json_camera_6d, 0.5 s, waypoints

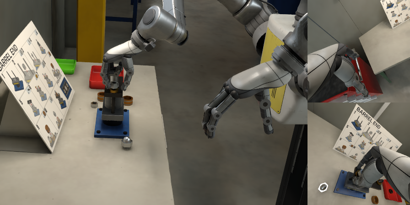R -113 -52 1383, -8 89 45, -99 -14 10, 17, tips 15 28 134, 17 74 135, 7 47 75, -11 44 68. L 168 47 911, -8 89 45, 99 1 15, 104, tips 9 10 133, 25 -112 135, 7 -113 135, -11 -113 131. Base. Camera 750, 8 -89 -44
{"right": {"position": [-0.113, -0.052, 1.383], "rotation": [-0.152, 0.434, -0.888, -0.985, -0.140, 0.100], "gripper": 0.017, "thumb": [0.015, 0.028, 0.134], "index": [0.017, 0.074, 0.135], "middle": [0.007, 0.047, 0.075], "ring": [-0.011, 0.044, 0.068]}, "left": {"position": [0.168, 0.047, 0.911], "rotation": [-0.134, -0.452, 0.882, 0.988, 0.009, 0.154], "gripper": 0.104, "thumb": [0.009, 0.010, 0.133], "index": [0.025, -0.112, 0.135], "middle": [0.007, -0.113, 0.135], "ring": [-0.011, -0.113, 0.131]}, "base": [0.000, 0.000, 0.000]}

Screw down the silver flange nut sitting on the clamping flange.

{"right": {"position": [-0.133, -0.064, 1.403], "rotation": [-0.152, 0.432, -0.889, -0.985, -0.140, 0.100], "gripper": 0.017, "thumb": [0.014, 0.028, 0.134], "index": [0.016, 0.073, 0.135], "middle": [0.007, 0.047, 0.079], "ring": [-0.011, 0.044, 0.071]}, "left": {"position": [0.168, 0.045, 0.912], "rotation": [-0.134, -0.452, 0.882, 0.988, 0.009, 0.154], "gripper": 0.104, "thumb": [0.009, 0.010, 0.133], "index": [0.025, -0.112, 0.135], "middle": [0.007, -0.113, 0.135], "ring": [-0.011, -0.113, 0.131]}, "base": [0.000, 0.000, 0.000]}
